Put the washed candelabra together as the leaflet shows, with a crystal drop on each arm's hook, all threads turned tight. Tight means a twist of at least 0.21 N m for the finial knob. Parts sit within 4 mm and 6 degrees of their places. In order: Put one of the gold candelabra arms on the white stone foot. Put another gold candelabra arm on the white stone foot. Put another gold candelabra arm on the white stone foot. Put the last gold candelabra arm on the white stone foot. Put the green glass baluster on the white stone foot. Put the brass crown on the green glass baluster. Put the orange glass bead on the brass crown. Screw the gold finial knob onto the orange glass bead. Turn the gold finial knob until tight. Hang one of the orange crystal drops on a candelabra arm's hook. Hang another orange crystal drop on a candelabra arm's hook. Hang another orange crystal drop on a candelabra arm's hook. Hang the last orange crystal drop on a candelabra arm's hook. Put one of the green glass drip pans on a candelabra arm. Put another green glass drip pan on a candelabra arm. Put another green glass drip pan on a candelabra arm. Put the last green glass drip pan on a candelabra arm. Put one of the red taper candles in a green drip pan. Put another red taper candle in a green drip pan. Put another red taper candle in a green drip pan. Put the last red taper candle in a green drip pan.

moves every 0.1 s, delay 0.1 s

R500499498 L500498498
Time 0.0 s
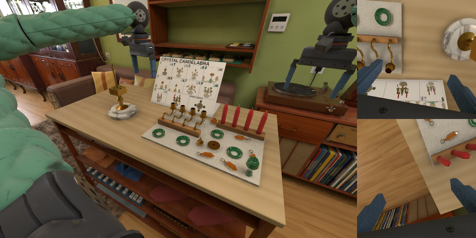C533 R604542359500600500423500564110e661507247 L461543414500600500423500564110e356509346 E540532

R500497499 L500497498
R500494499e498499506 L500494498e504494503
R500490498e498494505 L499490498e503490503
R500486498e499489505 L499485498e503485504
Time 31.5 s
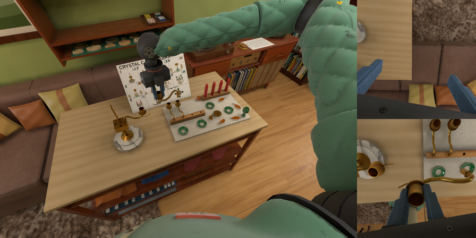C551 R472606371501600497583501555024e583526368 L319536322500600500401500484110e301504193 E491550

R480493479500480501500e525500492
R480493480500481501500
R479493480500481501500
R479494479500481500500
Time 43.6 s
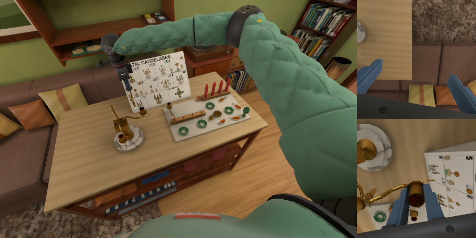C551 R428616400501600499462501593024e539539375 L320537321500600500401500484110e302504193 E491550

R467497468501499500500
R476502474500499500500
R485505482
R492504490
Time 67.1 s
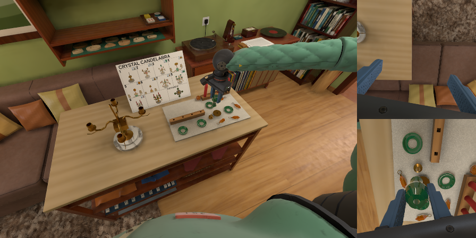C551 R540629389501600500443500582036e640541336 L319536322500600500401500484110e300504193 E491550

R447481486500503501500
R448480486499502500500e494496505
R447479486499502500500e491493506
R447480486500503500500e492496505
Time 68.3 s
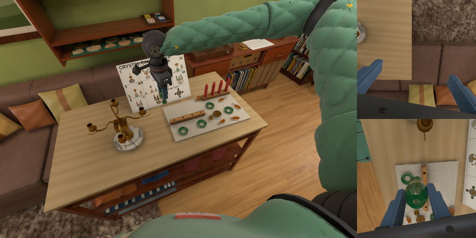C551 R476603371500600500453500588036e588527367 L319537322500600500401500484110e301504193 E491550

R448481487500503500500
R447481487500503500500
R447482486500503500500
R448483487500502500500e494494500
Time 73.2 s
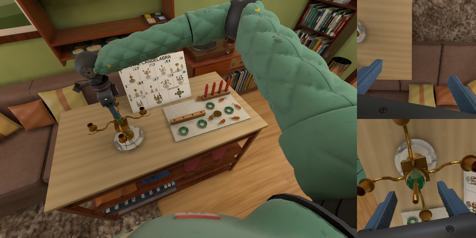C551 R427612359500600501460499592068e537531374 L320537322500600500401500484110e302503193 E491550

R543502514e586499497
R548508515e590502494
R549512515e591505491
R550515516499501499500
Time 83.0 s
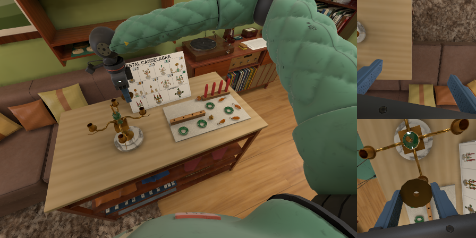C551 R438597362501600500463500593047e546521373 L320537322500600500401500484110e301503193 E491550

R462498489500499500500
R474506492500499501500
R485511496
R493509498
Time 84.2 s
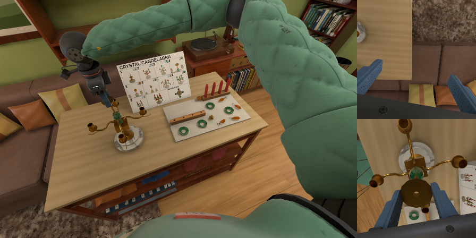C551 R424598358500600500461500592047e535523373 L320537322500600500401500484110e302503193 E491550

hold
hold
R499506499
R500511499
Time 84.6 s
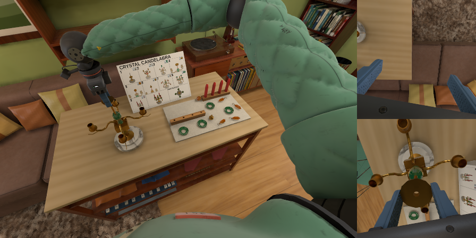C551 R423599358500600500461500592047e535523373 L320537322500600500401500484110e302503193 E491550

R500514499
R499512500
R499511500
R499509500
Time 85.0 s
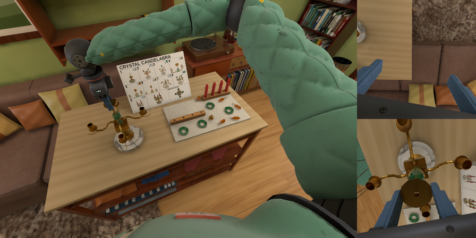C551 R424604358500600500461500592047e535527373 L320537322500600500401500484110e302503193 E491550

Re542501502
hold
hold
hold
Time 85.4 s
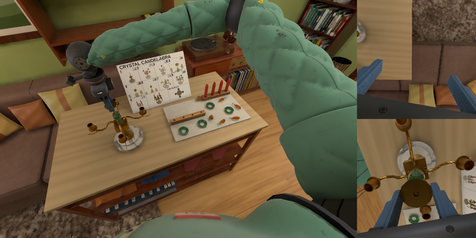C551 R424605358500600500461500592047e535527373 L320537322500600500401500484110e302503193 E491550

R499508500
R499516501
R499522500
R499522500
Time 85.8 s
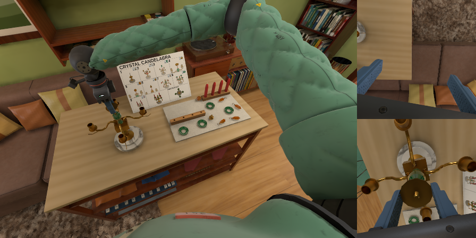C551 R424610358500600500461500592047e534530374 L320537322500600500401500484110e302503193 E491550

R499519500
R499514501500500500516
R499508500
hold
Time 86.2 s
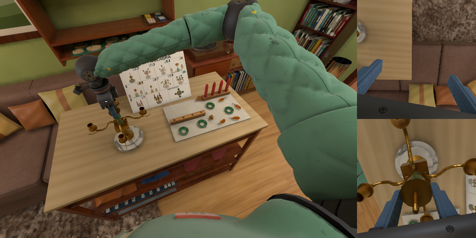C551 R424616358500600500461500592064e534533374 L320537322500600500401500484110e302503193 E491550

hold
hold
hold
R498490501
R500480501e543485500
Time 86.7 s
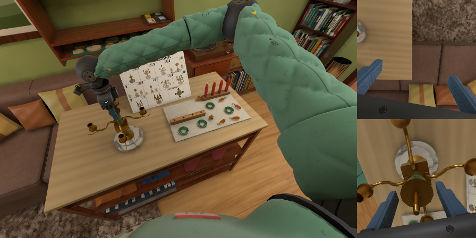C551 R424616358500600500461500592063e534533374 L320537322500600500401500484110e302503193 E491550

R504478504
R511484509500501499486
R521492516500501498500
R530499523500502498500
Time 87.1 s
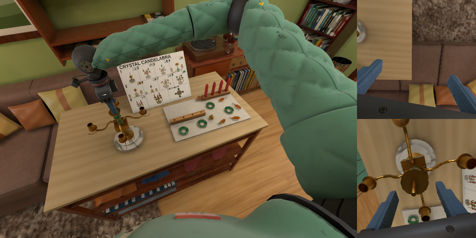C551 R426608360500600500461500592063e537528374 L320536322500600500401500484110e302503193 E491550

R538507529500502497500
R542513531501502497500
R544517533501503496500e577506495
R543518532501503496500e574507493
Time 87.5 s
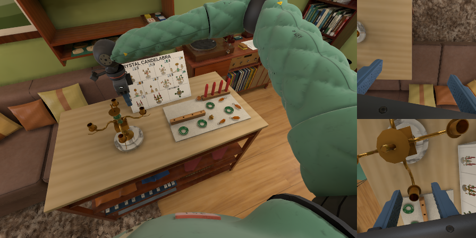C551 R444610372504600501464501593049e555528374 L320536322500600500401500484110e301503193 E491550

R543520532501503496500e574508491
R542521531501503497500e572509489
R543522531501503497500
R543523531501503496500
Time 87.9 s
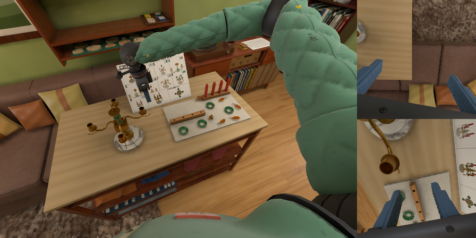C551 R460617384508600501468501595049e566530373 L320536322500600500401500484110e301503193 E491550

R543524531501503496500
R542523531501502497500
R541523531501502497500e557512485
R541524530501503496500e553512485
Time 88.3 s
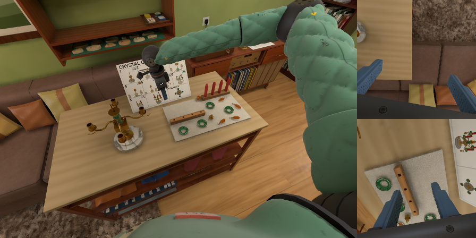C551 R479627397512599502472502596049e579534370 L320536322500600500401500484110e301503193 E491550

R542525530501503496500e550513485
R541526530502503497500
R540525530502503497500
R541526530501503497500
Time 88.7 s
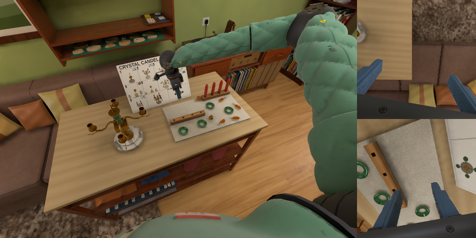C551 R499639412518598503477501597049e590539367 L319537322500600500401500484110e301504193 E491550

R540526529501502497500
R540527529502502497500e536516486
R538526527502502497500
R533524524501502497500
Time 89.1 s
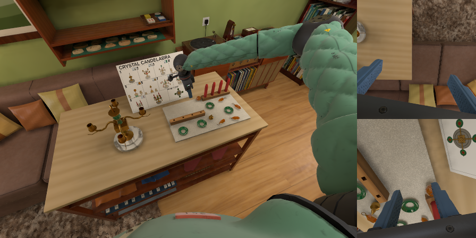C551 R514649423521598504480501598049e595543366 L319537322500600500401500484110e300504193 E491550

R524520517
R516516511501501499500
R506508504
R501503501
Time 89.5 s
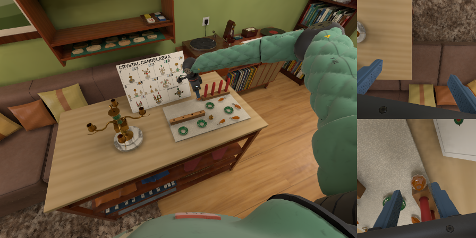C551 R525657431524597504482501598049e598547365 L319536322500600500401500484110e300504193 E491550

hold
hold
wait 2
R497500499
R497500498
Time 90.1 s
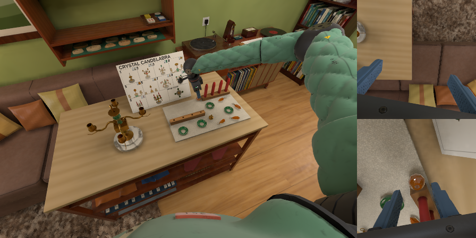C551 R526658432524597505482500598049e598547365 L319536322500600500401500484110e300504193 E491550

hold
hold
hold
R499505500499503500500
R500511500499506500500
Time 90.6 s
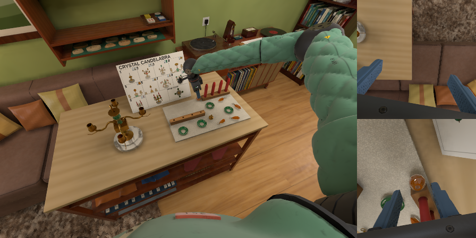C551 R526658431524597505482500598049e598547365 L319536322500600500401500484110e300504193 E491550

R502519500500506500500
R503523500500504500500
R503522500
R502516500500501500500
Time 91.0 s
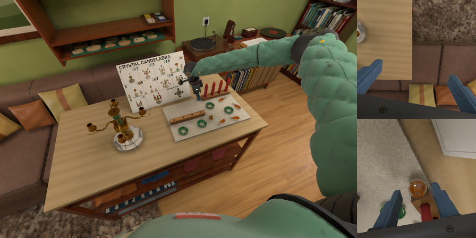C551 R527664432524597502489500599049e597551365 L319537322500600500401500484110e301504193 E491550

R501509499
hold
hold
R498500499500500500460
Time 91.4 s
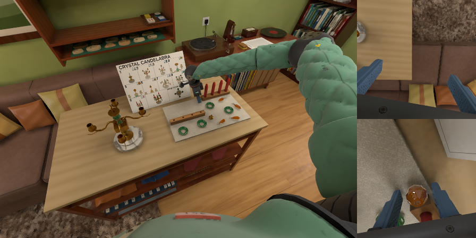C551 R528669432524597502490500599049e597554365 L319536321500600500401500484110e300504193 E491550

R498500499500500500460
R498501499500500500460
R499501499500500500460
R499501499500500500470
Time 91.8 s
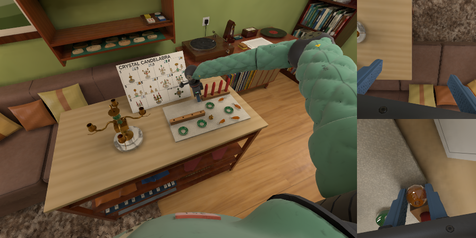C551 R528669432524597502490500599029e597554365 L319536322500600500401500484110e300504193 E491550

hold
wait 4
R498492499e518500492
R496483498e519496492
R488477494e517494493
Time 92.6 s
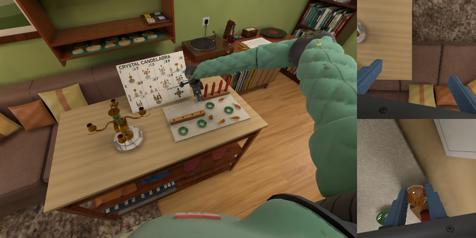C551 R528666432524597503490500599029e597553365 L319537322500600500401500484110e300504193 E491550

R480476488
R471473483
R464472477
R460471473
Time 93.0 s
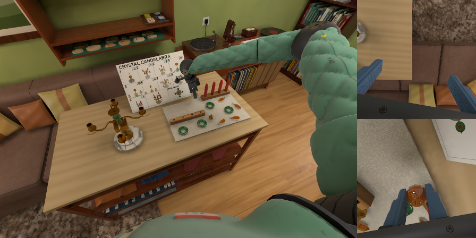C551 R517654425524597503490500599029e594545366 L319536322500600500401500484110e300504193 E491550

R459472473499499500500
R460474472e507492497
R460474472e507490497
R459473472e504489498
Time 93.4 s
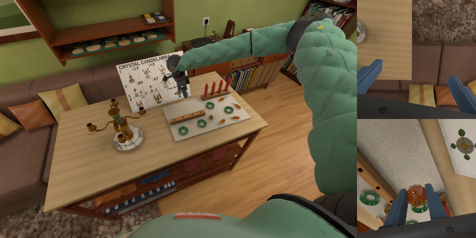C551 R503644415524597503489500599029e589541368 L319536322500600500401500484110e301504193 E491550

R459475471
R459475472
R459475471500499500500
R460475472
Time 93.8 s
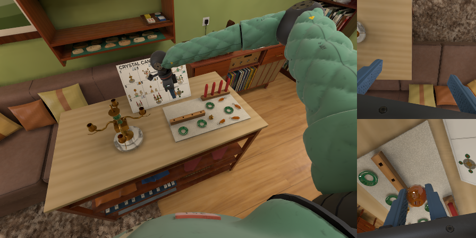C551 R487633404524597503489500599029e579535371 L319537322500600500401500484110e301504193 E491550

R460475472
R459475471e504490498
R459475471e503490498
R459476471499499500500e504490498
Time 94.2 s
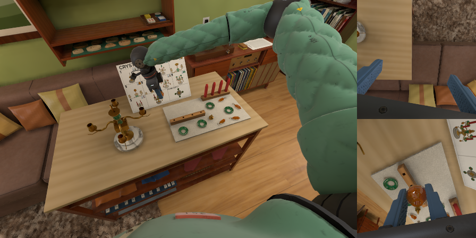C551 R470622392524597503488500599029e567531373 L320537322500600500401500484110e301504193 E491550

R460477472e505491498
R459476471e504490498
R459477471e504490498
R459478471
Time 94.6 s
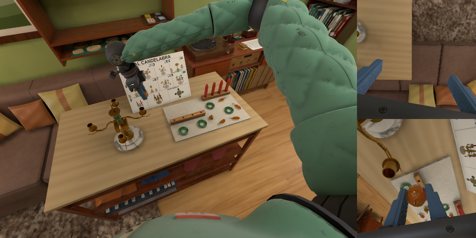C551 R452611378524597503487501599029e549524373 L320537322500600500401500484110e301504193 E491550

R458477471500499500500
R459478471
R460479472
R463482474
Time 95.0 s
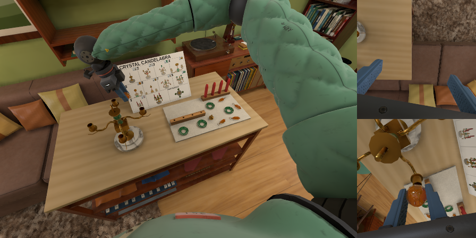C551 R437602367524597503486500599029e536521372 L320537322500600500401500484110e302503193 E491550

R468486477
R474492483e517492500
R482498488
R491500494
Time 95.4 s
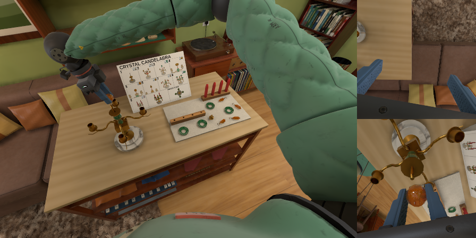C551 R425597358524597503486501599029e523518370 L320537322500600500401500484110e302503193 E491550

hold
hold
hold
hold
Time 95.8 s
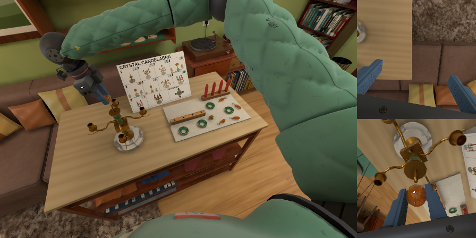C551 R424596357524597503486501599029e521518370 L320536322500600500401500484110e302503193 E491550

hold
R499509500
R500516501
R500517501
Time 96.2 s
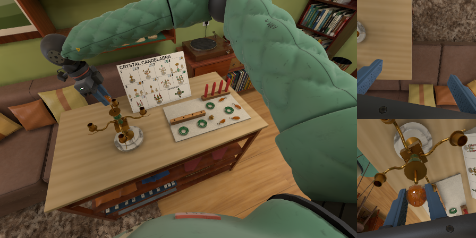C551 R424598357524597503486501599029e521518370 L320537322500600500401500484110e302503193 E491550

R500512501
R499510500
R499508500
R498505500
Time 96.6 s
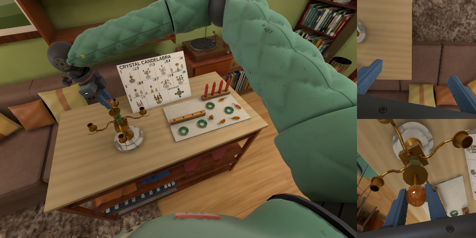C551 R424604358524597503486501599029e521522371 L320536322500600500401500484110e302503193 E491550

hold
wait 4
R500501501
hold
hold
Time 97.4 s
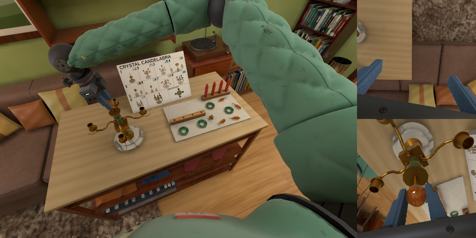C551 R424604358524597503486501599029e521522371 L320536322500600500401500484110e302503193 E491550

R499511501
R499521501
R499523500
R499519500500500500516
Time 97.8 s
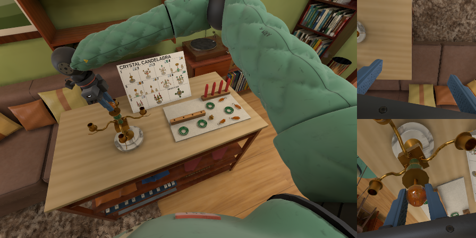C551 R424608358524597503486501599029e521524371 L320536322500600500401500484110e302503193 E491550

R499511501
hold
hold
hold
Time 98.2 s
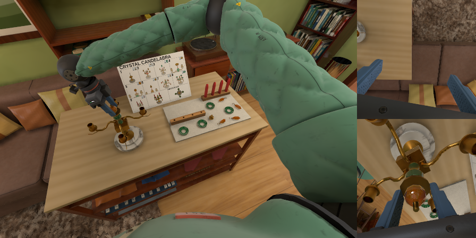C551 R425613358524597503486501599045e521527371 L320536322500600500401500484110e302503193 E491550

hold
hold
R496490500
R494479500
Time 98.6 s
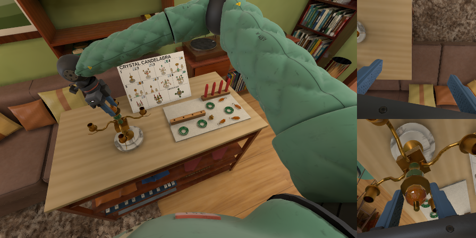C551 R424611358524597503486501599045e520526371 L320536322500600500401500484110e302503193 E491550

R495475500499498500500
R500478501499497500500
R510485504499495500500
R519492507498492500500
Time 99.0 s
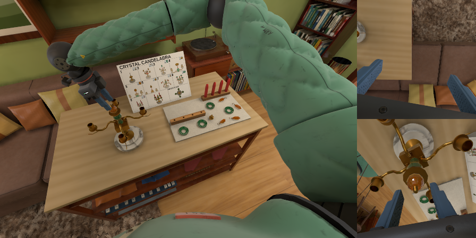C551 R425601358524597503482502598045e523522371 L320537322500600500401500484110e302503193 E491550

R528499509497488501500
R533504510496485501500e579500507
R537508510496484501500
R537510510496482501500
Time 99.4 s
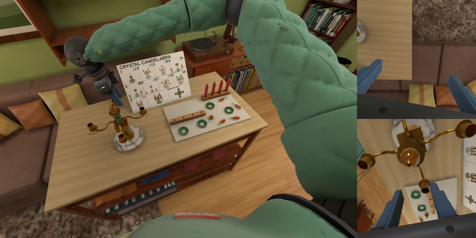C551 R439602362521598502462506592045e538522373 L320537322500600500401500484110e302503193 E491550

R538512510496481501500
R538512511496481501500
R538514511496482502500
R537515510496482502500
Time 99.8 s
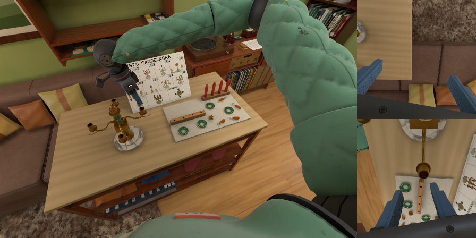C551 R455607367518598502438509578045e557526373 L320537322500600500401500484110e301504193 E491550

R537515511496481501500e584510488
R538515511496481501500
R537515510497482501500
R537516510497482501500
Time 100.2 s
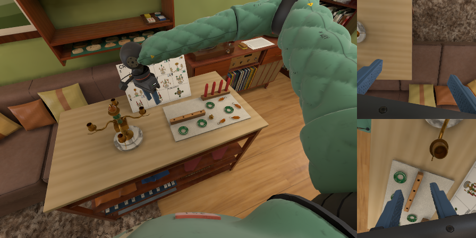C551 R469612371515599502421511560045e570528372 L320536322500600500401500484110e301503193 E491550

R536517510497481502500
R537517510497481502500e579514475
R538518510497481501500e577513473
R536518510497481501500e574512471
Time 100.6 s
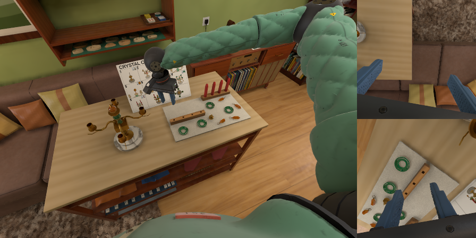C551 R485619375512599501407511535045e588533368 L319536322500600500401500484110e301504193 E491550

R536519510498481502500
R536518510498481502500
R537518510498481501500
R536519509498481501500
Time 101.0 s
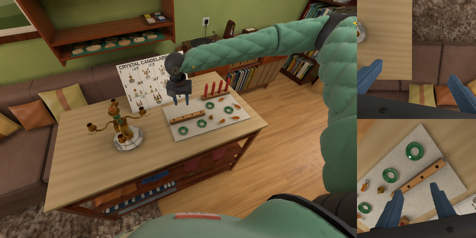C551 R503627380509600501400509504045e608538360 L319536322500600500401500484110e301504193 E491550

R534519509498481502500
R535520510498481502500e561513461
R536521510499481502500e558512460
R534521509499481502500e555514460
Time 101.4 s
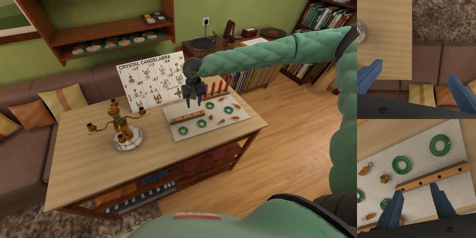C551 R517635384506600500402506479045e618541354 L319537322500600500401500484110e300504193 E491550

R533522508499481502500e552516460
R533523509499482502500e550514460
R530523509499483502500e544513463
R526522507499485501500
